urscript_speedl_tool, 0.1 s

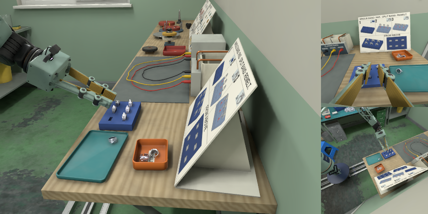R -185 353 794, 87 49 -8, -20 20 -96, 29. Base. Camera 1295, -1 44 90, 100 2 0

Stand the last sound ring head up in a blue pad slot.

speedl(in_tool([0.047, 0.070, 0.024, -0.21, -0.55, 0.36]), a=5)
rq_move(213)
set_base([0.000, 0.000, 0.00])
